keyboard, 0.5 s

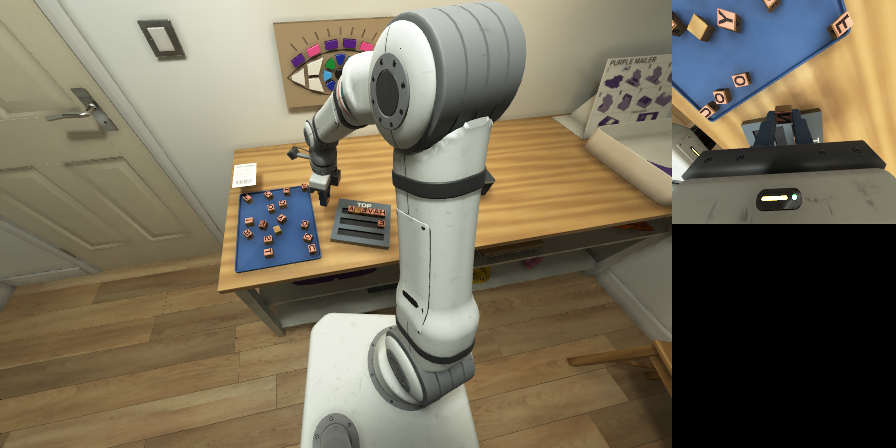R -34 533 492, 0 100 1, 27 0 96, 23. Camera 620, 0 80 59, 100 0 0

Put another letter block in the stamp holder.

> d55 f15 w6 q5 x23
